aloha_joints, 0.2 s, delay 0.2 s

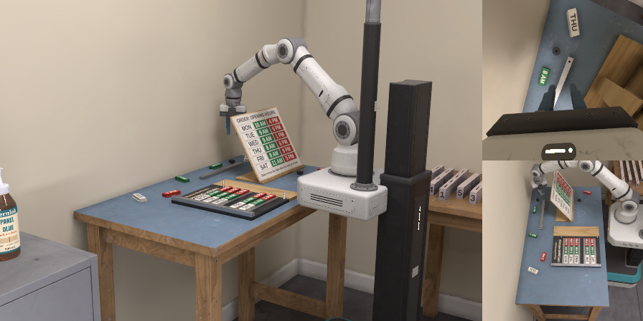R joints 8 45 73 -2 59 -130, 716 -104 162, 4 -4 -100, -84 -54 -1, 29. Torso joints 545. Base. Camera -1015 1859 669, 63 -74 -24, -76 -65 0
[0.146, 0.790, 1.282, -0.041, 1.022, -2.263, 0.26, 0.545, 0.000, 0.000, 0.000]

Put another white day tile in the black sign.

[0.274, 0.987, 1.085, -0.045, 1.002, -2.475, 0.26, 0.545, 0.000, 0.000, 0.000]
